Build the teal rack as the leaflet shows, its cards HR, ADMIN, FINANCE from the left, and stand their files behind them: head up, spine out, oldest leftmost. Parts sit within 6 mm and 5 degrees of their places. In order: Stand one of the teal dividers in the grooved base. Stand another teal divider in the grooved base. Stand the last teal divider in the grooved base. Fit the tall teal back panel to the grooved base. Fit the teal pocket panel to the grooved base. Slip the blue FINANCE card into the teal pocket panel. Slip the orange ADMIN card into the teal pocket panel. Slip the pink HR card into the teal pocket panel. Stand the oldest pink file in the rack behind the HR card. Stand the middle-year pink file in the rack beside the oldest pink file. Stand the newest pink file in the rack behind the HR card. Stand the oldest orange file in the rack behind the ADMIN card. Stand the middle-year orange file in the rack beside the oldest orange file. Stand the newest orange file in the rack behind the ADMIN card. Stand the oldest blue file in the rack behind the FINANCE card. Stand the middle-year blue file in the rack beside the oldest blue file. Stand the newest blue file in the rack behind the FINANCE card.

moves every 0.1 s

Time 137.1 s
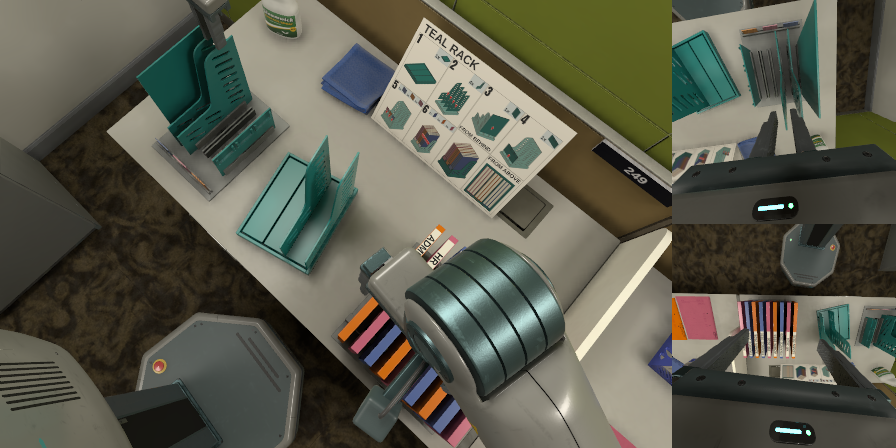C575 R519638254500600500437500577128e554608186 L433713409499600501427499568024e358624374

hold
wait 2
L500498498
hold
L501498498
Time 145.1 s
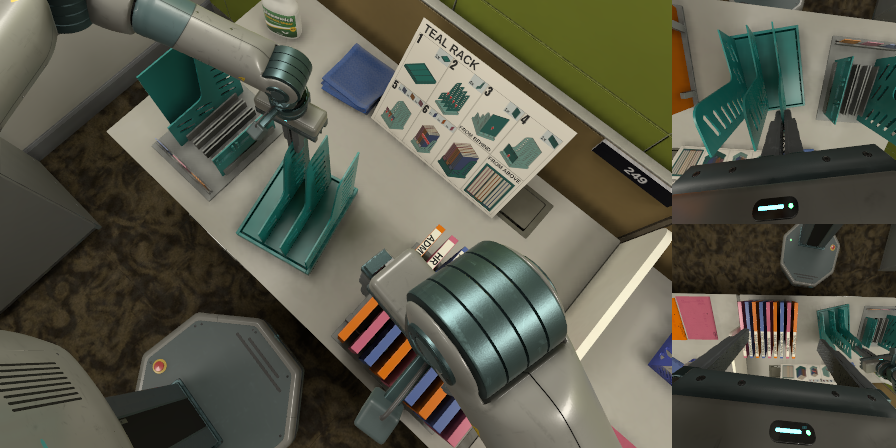C575 R519638253500600500437500577128e554607186 L476728355498600501413497550008e399633371

hold
hold
hold
hold
L500491499e503493500
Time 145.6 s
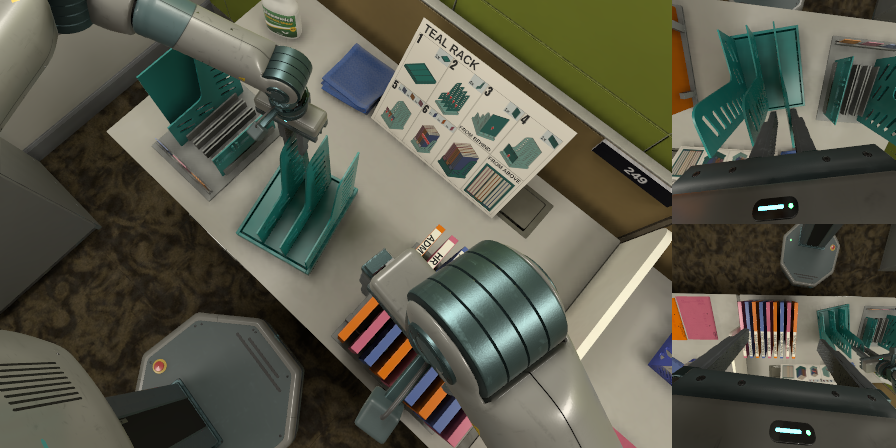C575 R519638253500600500437500577128e554607186 L476728355498600501413497550024e399633371

L500482499
L500469500
L498461501
L491464509500501500500
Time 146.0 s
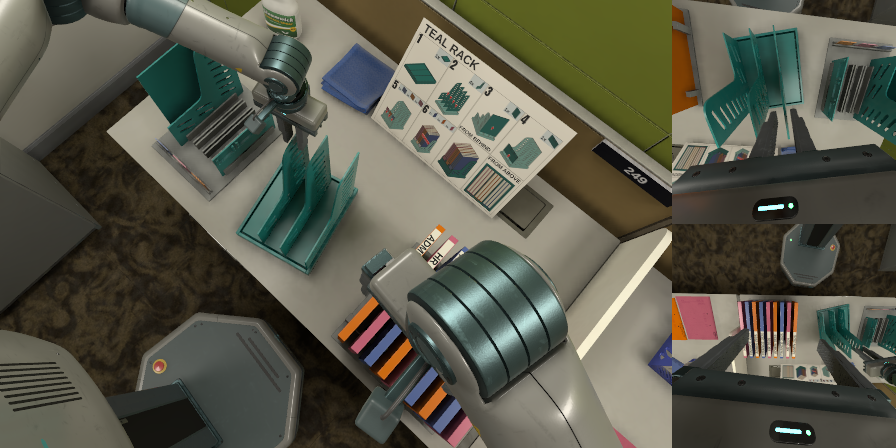C575 R519638253500600500437500577128e554607186 L477720355498600502413497550024e398628372

L483474519500502500500
L471485533500504500500
L463491542500505500500
L458493549500506500500e458495506
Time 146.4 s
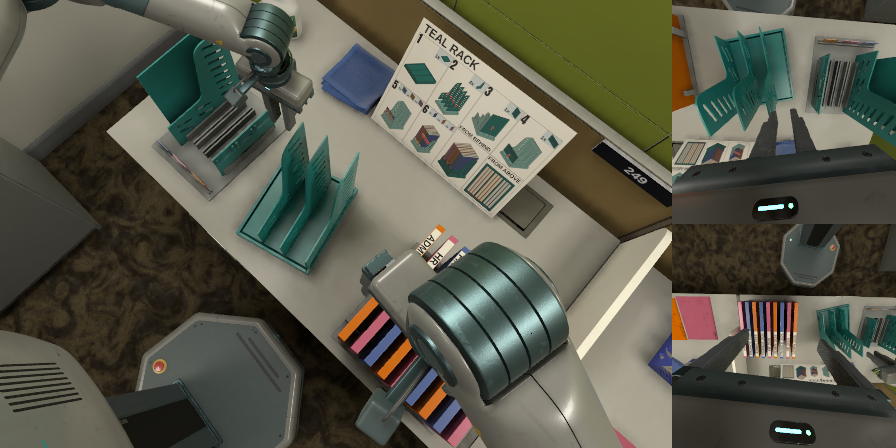C575 R519638253500600500437500577128e554607186 L469713364498600502415498553024e388624374

L456493552500506500500e457493505
L455494552500506500500
L455494552500506500500
L456493551500506500500
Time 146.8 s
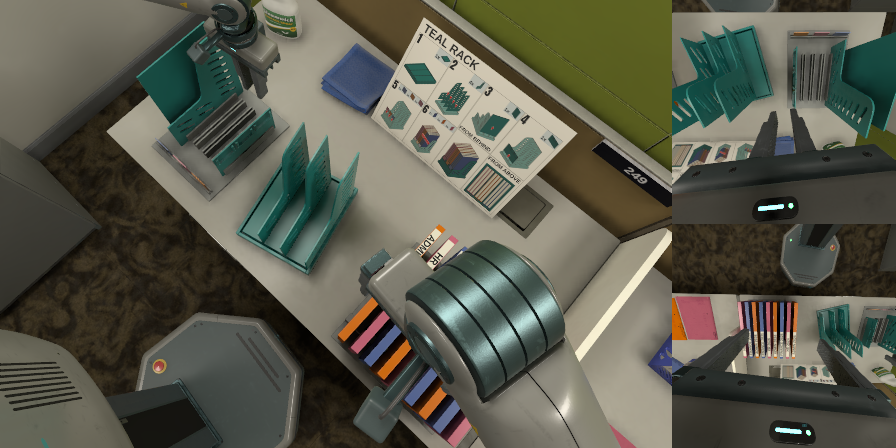C575 R519638253500600500437500577128e554608186 L454712381498600501419498559024e373623375

L456493552500506500500
L456494552500506500500
L456494552500506500500e474496498
L456494550500505500500
